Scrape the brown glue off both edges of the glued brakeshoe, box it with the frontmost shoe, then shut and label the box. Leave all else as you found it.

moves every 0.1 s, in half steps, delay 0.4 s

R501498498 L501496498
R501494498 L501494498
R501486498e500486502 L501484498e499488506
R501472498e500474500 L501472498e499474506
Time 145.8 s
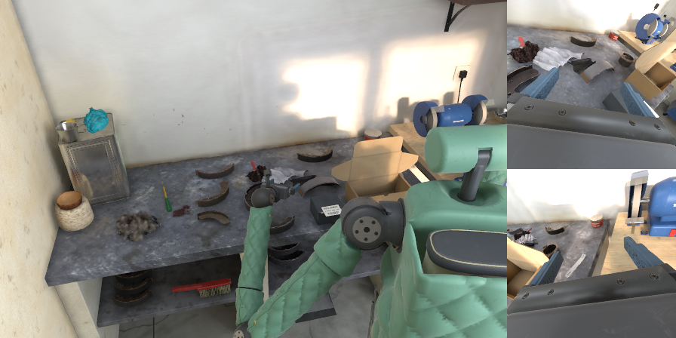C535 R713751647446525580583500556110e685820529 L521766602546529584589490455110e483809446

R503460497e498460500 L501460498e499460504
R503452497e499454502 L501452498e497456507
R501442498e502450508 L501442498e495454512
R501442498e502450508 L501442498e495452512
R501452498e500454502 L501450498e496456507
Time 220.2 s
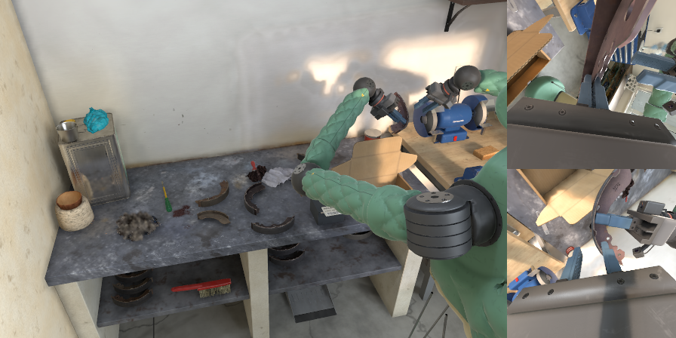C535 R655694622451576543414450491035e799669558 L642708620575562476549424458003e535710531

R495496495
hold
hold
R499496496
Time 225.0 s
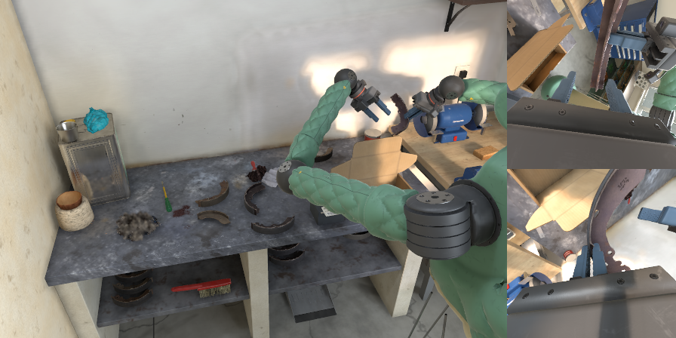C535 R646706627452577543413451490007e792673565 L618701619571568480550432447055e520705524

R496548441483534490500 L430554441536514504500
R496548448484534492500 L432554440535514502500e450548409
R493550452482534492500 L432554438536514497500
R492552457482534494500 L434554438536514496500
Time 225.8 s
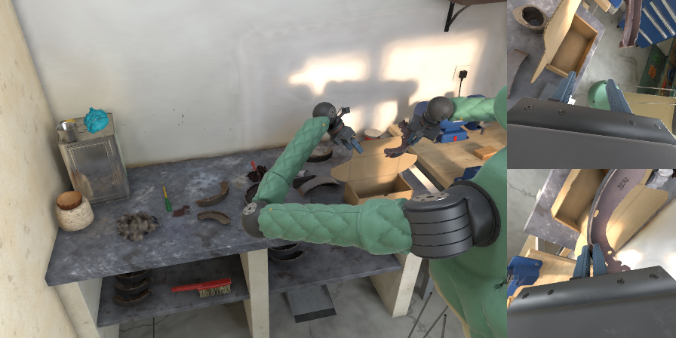C535 R646725605483590540414467538007e781680572 L589725595563577506541473413055e492720488

R481560488482534500500 L473520472516506496500
R478562495482534500500 L489508486508502498500
R476560502482534502500
R473562508482534502500
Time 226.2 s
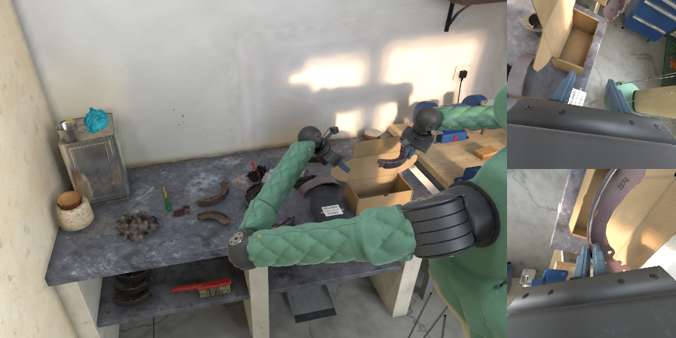C535 R643737599495595530425476562007e772685577 L576736583567572518532494405055e482727464

R470562513482534504500
R469562518483532506500 L501496498
R471556517485530506500
R477544516489524505500
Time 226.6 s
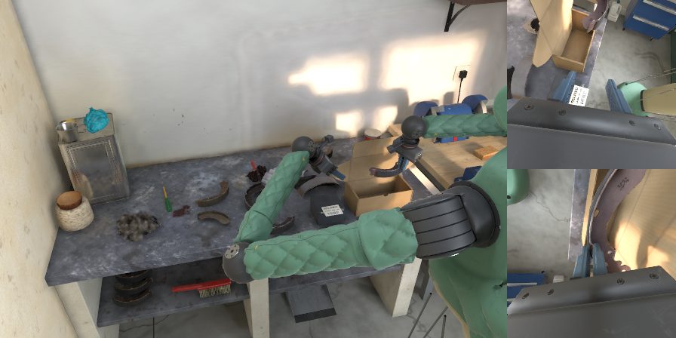C535 R639749598501598519441486579007e763694579 L572739579569569521529500404055e480729456

R486524510495516503500
R495506503
R500496498
hold
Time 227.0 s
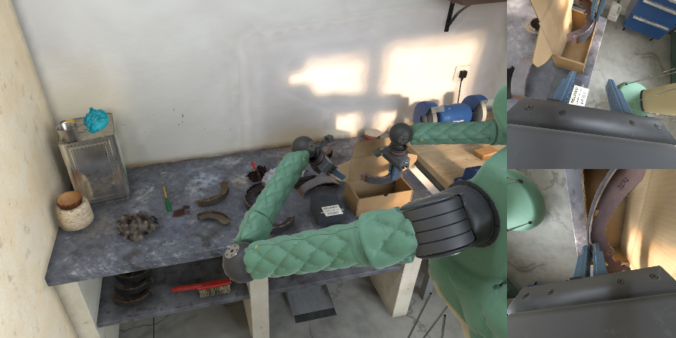C535 R633763602501600505462496592007e756702580 L572739580569569521529500404055e480729456

hold
hold
hold
R500494500 L502500501
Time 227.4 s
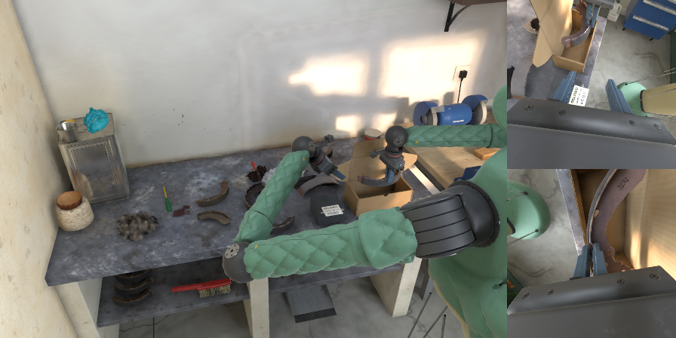C535 R630768604500600500471500596007e754705580 L572739579569569521529500404055e480729456

R502494501
hold
hold
hold
R495518514
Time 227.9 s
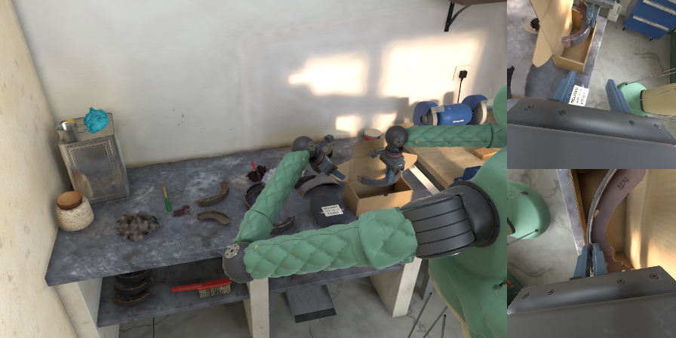C535 R630768604500600500471500596007e754705580 L572739580569569521529500404055e481729457

R490542529500502500500
R490568529498502500500e470526503
R494578520500502502500 L500498500
R500584508
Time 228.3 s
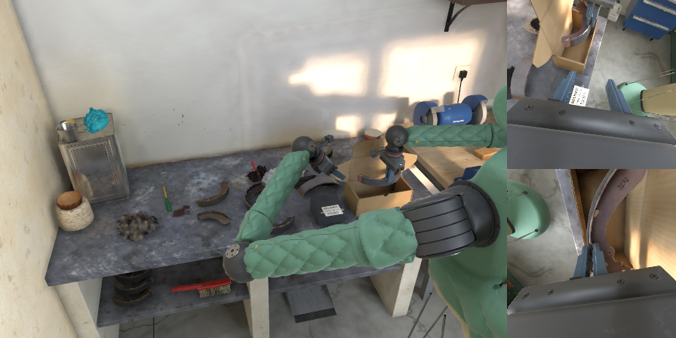C535 R630768604500600500471500596007e754705580 L572739580569569521529500404055e481729457

R502584500
R501568498
R501560496
R500540498
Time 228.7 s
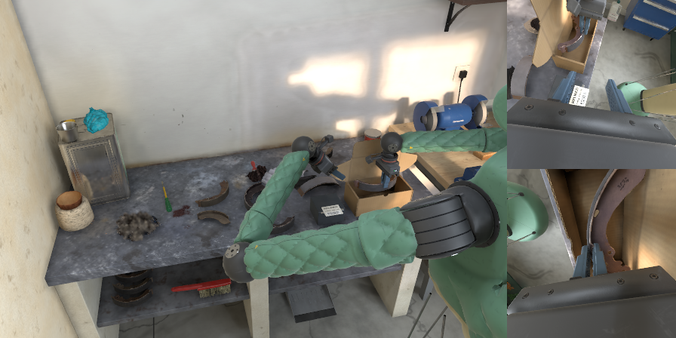C535 R629779609500600499472501596007e751709580 L572739580569569521529500404055e481730457

R501530498
R500510498
R501502498500500500513
hold
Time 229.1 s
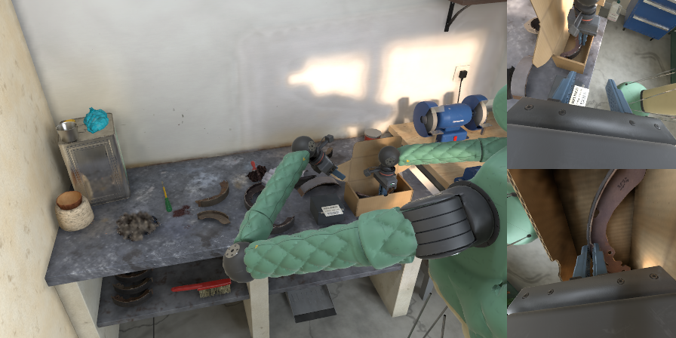C535 R628796610500600500472500596007e749716578 L572739580569569521529500404055e481729457

hold
hold
hold
hold
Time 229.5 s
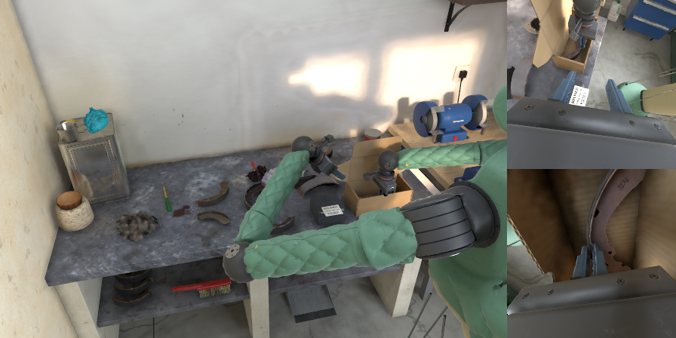C535 R628801610500600500472500596008e748718577 L572739580569569521529500404055e481729457

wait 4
R501470498 L474508494499504502489
R501442498 L446522490499506504477
R500412500 L419532486499506506500
R501400498500500500503 L406540483498506509497
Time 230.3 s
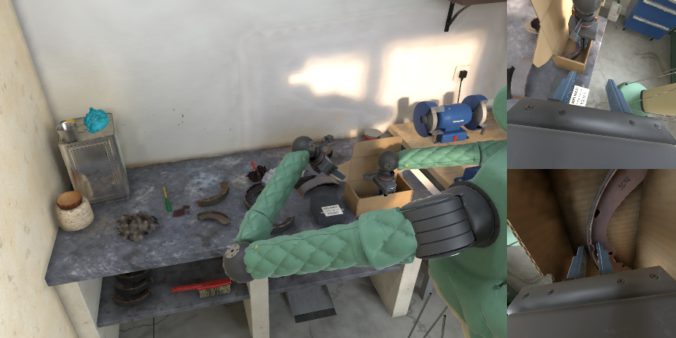C535 R628801610500600500472500596020e748718577 L572739580569569521529500404055e481729457

R503390497500500502500 L395544484496508511500
R513396493499502504525 L397542483496508511500
R538410487495504514500 L395542484498508511500
R565428480493504522513 L397540483498508511500
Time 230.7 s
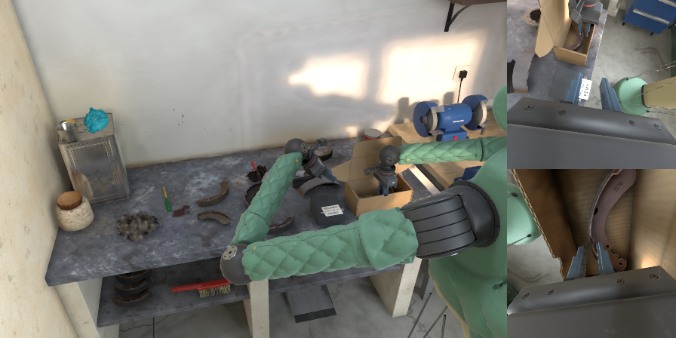C535 R628794610500600500472500596020e750714579 L565742579568570519527500404032e478728453

R585446476491504531500 L399540483498508511500
R591452474491506533500 L399538483498508511500
R592456480492508535500e619468431 L397540481498508511500
R589454485492506535500 L395540482498508511500
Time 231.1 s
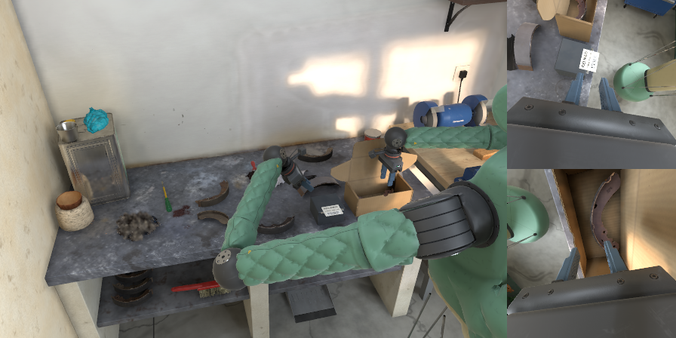C535 R631771609495600499473500596045e757706579 L541753576564576514521500402030e474724446

R590452491492506535500 L394540480498508511500
R589452493492506535500 L399536481498508511500
R592450499492506535500 L414530484498506511500
R587450502494506534500 L440520488500504508500
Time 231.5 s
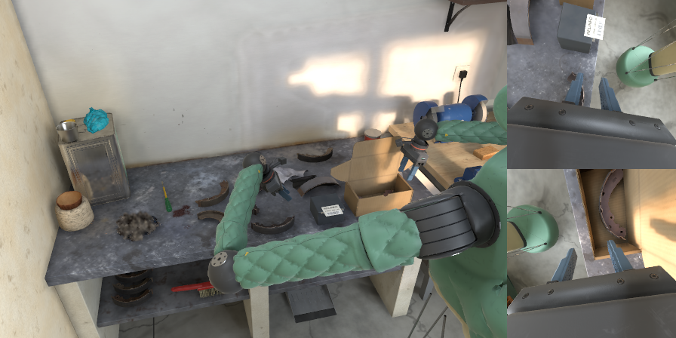C535 R649761604473596494477499597056e783700566 L519761572559580509515500401030e472721441

R588448508494506534500 L467512491
R585448511493506532500
R571456512494504528500
R549466509497504521500
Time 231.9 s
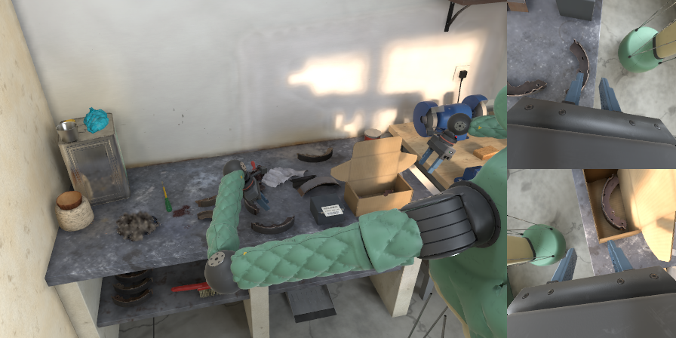C535 R665752603453588492481499598056e806690548 L500769569555584505510500401030e470718438

R526480504
hold
hold
hold
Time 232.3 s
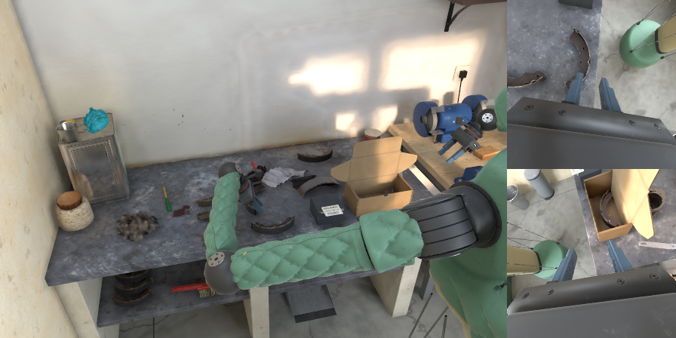C535 R684741605432572490486500599056e819678532 L494771568552585505509500400030e470718438

hold
L499496496
R499498494 L499496496
L499496496
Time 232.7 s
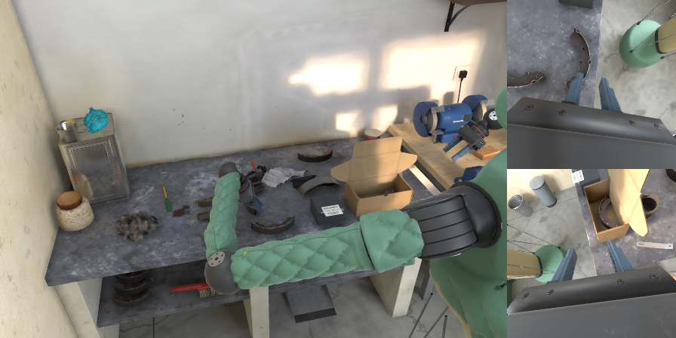C535 R688739606428569491487500599056e821676529 L494771568552585505509500400030e470718438

hold
hold
L508518498
L518542500
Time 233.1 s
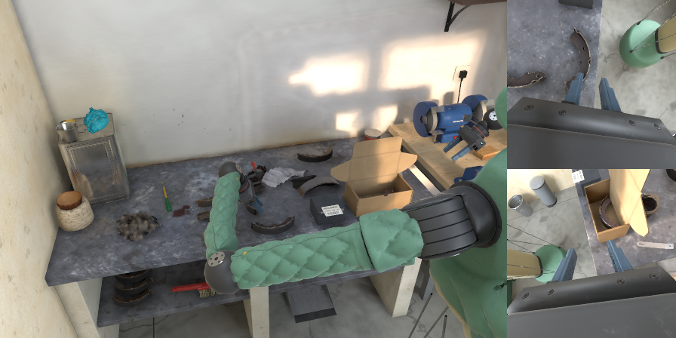C535 R688739606428569491487500599056e821676529 L494771568552585505509500400030e470718438

L529564501
L533574502500498500500
L535580502
L533578502
L527564502
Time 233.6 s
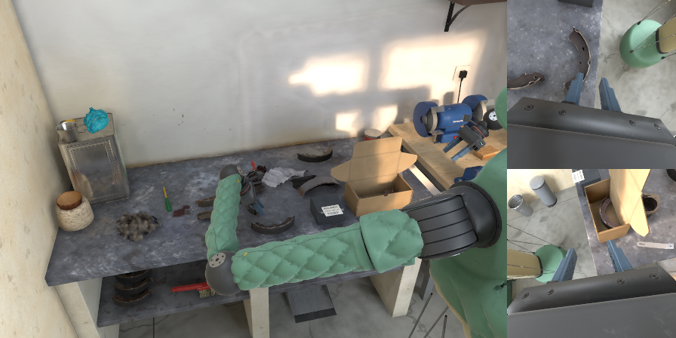C535 R687739606428569491487500599056e821676529 L496775568552585505509500400030e471720438

L518546500
L512534497
L510530498
L503518497
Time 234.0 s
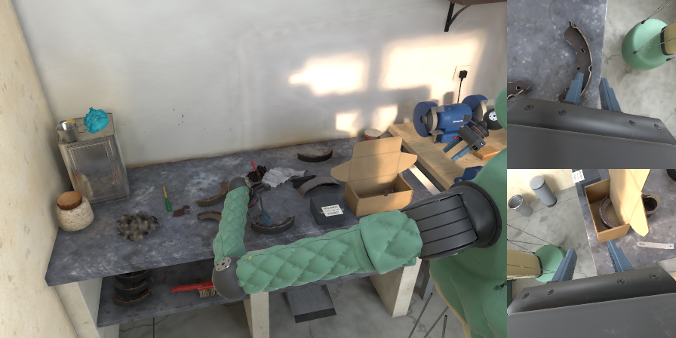C535 R687739606428569491487500599056e821676529 L503792569552585505510500400030e475727440

L501504498
hold
L500502498500500500470
hold
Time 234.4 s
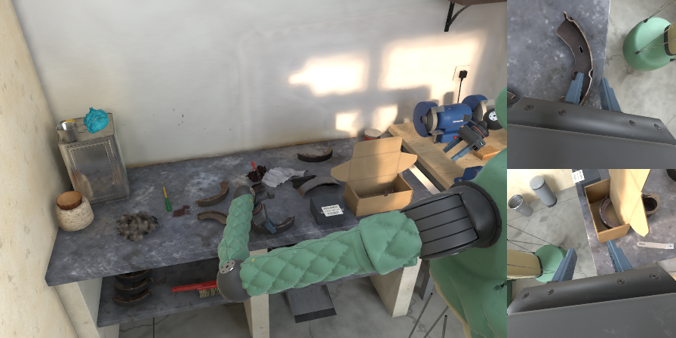C535 R687739606428569491487500599056e821676529 L507800569552585505510500400030e477731441

hold
hold
hold
hold
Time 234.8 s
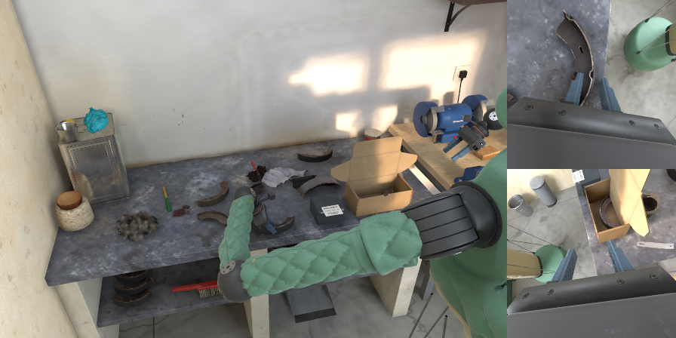C535 R688739606428569491487500599056e821676529 L507801569552585506510500400030e477731441

L499472496
L501438496
L500400500
L508386500
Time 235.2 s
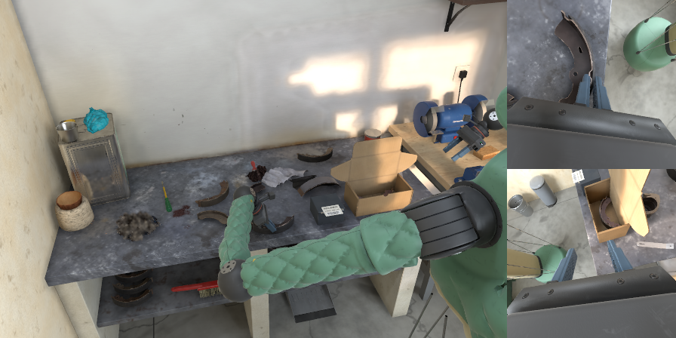C535 R688739606428569491487500599056e821676529 L507801569552585505510500400008e477731441

L532388507
L560412512
L588442524
L602466529
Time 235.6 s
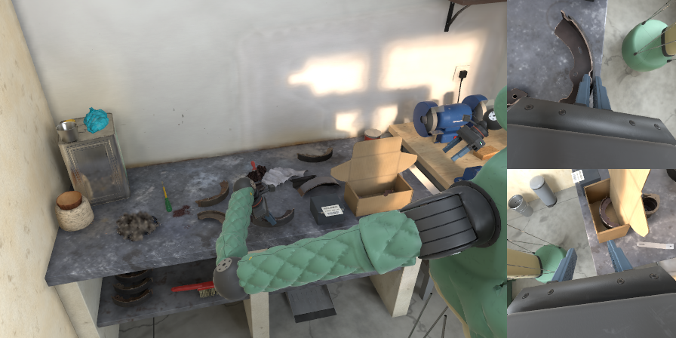C535 R687739606428569491487500599056e821676529 L507791569552585505510500400008e475727440

L610482529500498498500
L612482529
L611486527
L607484528
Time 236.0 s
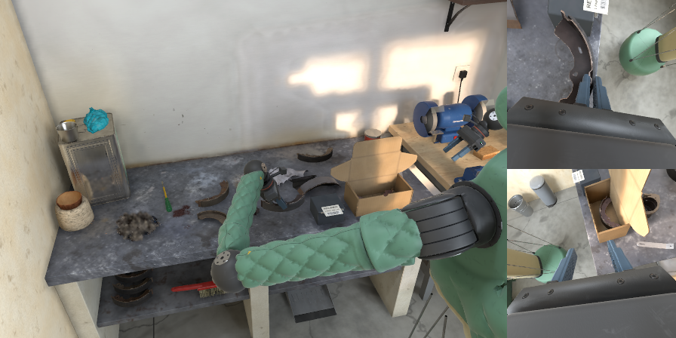C535 R688739605428569491487500599056e821676529 L521772573552585505510500400008e473723443

L612486529
L610488529
L610488529502500500500
L608490530
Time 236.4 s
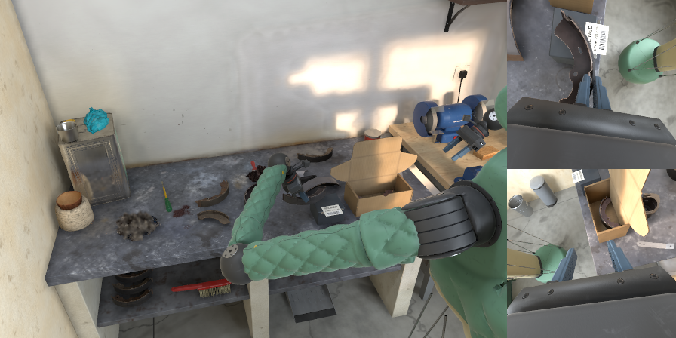C535 R687739606428569490487500599056e821676529 L541770579552585505511499401008e479728453

L608490530
L610490529
L608490530
L610492529
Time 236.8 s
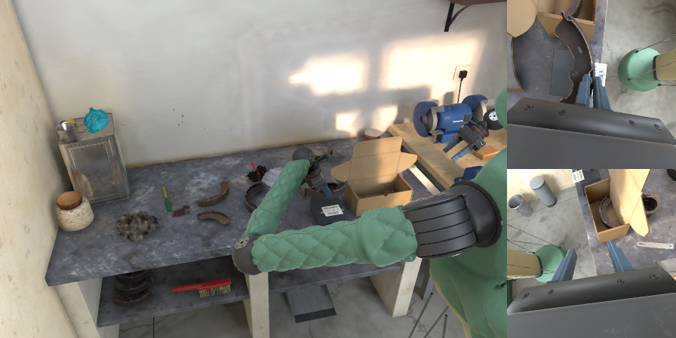C535 R688739606428569491487500599056e821676529 L567768586552585505511500401008e486732466

L606492530
L606492530502498500500
L608494530
L605496528e580518567
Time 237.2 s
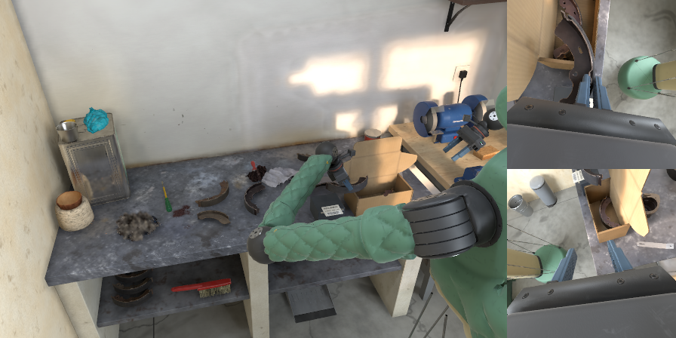C535 R688739606428569491487500599056e821676529 L591767594552585505511500401008e497736480

L588494524
L566494517
L535494508
L509494502
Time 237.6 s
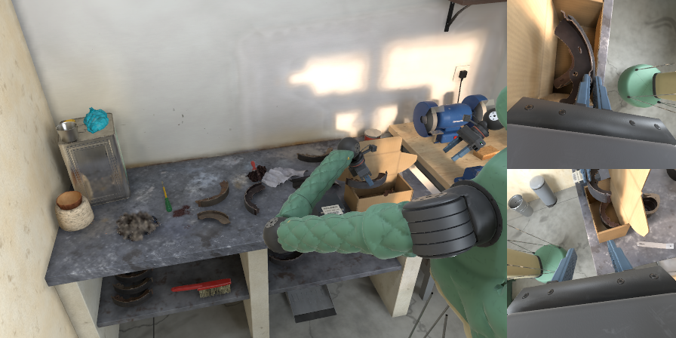C535 R688739606428569491487500599056e821676529 L613767600552585506512500401008e509738494

hold
L497494497
hold
hold
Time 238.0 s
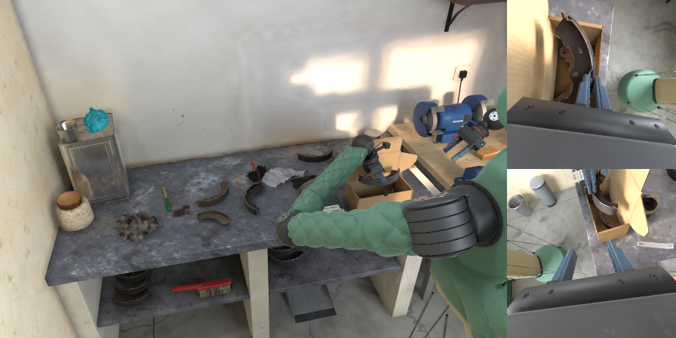C535 R688739606428569491487500599056e821676529 L625767604552585506512500401008e519740502

L497518515500502500500
L496544528502504500500
L495566524501504498500
L496572511
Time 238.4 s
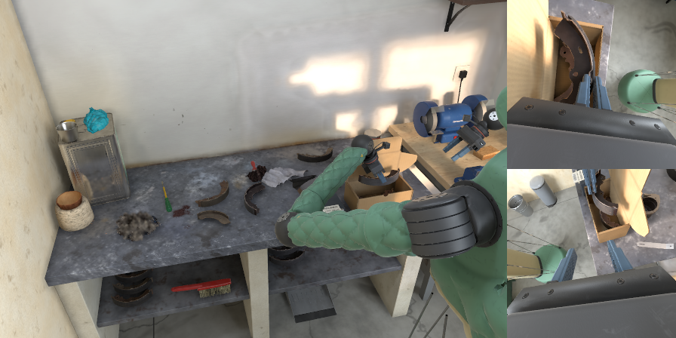C535 R687739606428569491487500599056e821676529 L625767604552585506512500401008e519740502

L497572503
L500564498
L499546496
L499528496
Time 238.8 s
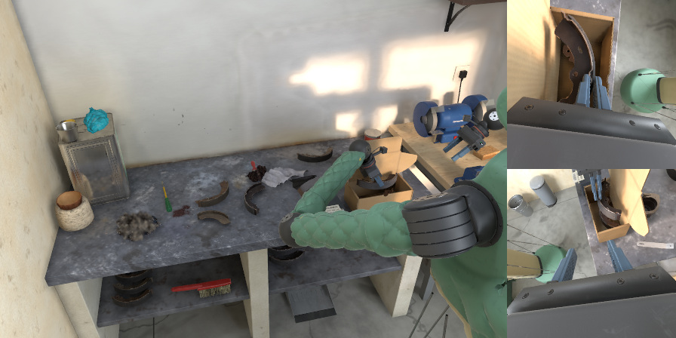C535 R688739606428569491487500599056e821676529 L625776609552585505509500400008e522742503

L497512497
L498502499500500500512
hold
hold
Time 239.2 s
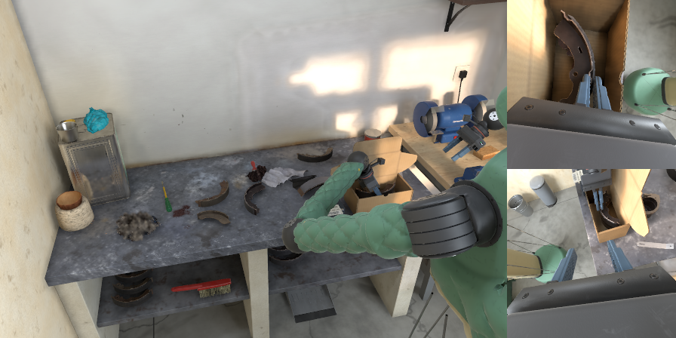C535 R687739606428569491487500599056e821676529 L625790609552585505509500400008e525747501

hold
hold
L499502496
hold
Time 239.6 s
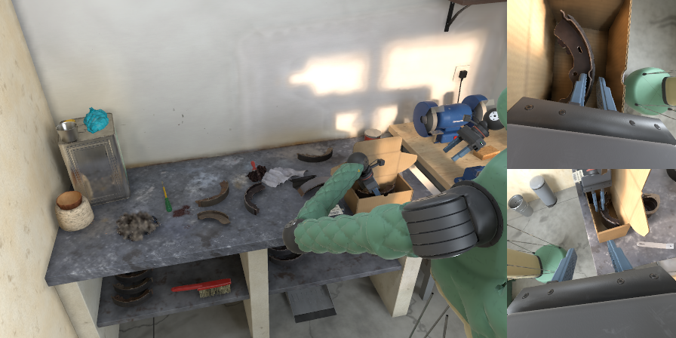C535 R688739605428569491487500599056e821676529 L625791609552585505509500400019e526747500

hold
R490496519502490501500 L500474498
R482496543507482503500 L499442496500500500503
R471496567509474502500e445554571 L498410490e492476516
R468496580511468502500 L494398477500500498507e483478508
R464496583513466503500 L490408449501498494500
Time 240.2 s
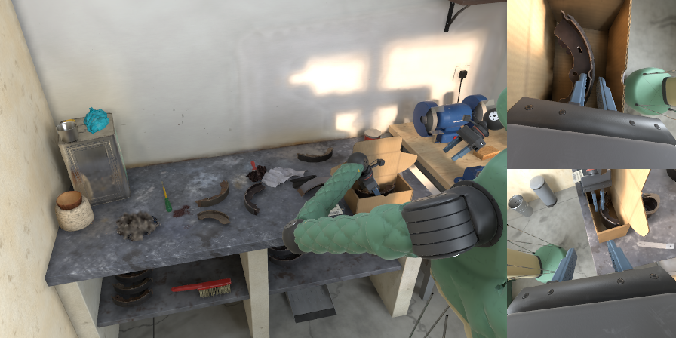C535 R687739606428569490486500599056e821676529 L625791609553585505509500400020e525747500

R464498581513466503500 L484422424502496489500
R462496581511466504500 L467424423503494487500
R462494581512468505500 L454418445503492485500
R462498583512468505500 L442414481503492485500
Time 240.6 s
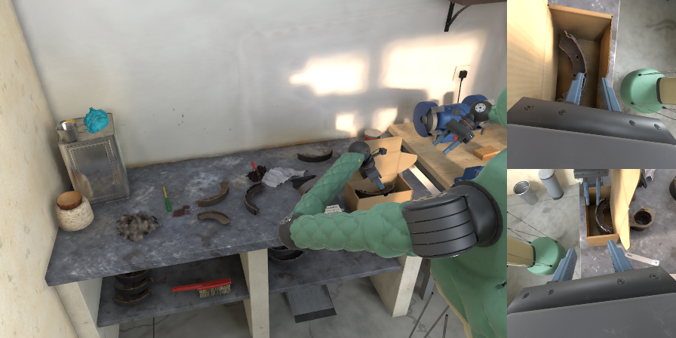C535 R682739621430568480467493594056e812685541 L624774607553585505510500400029e522743501

R464502583512466505500e388534582 L437416513501494485500
R462504583510466508500e380526582 L436420540501496487500
R463510577508468508500 L437428554502496489500
R464534556508474506500 L437428564502496491500
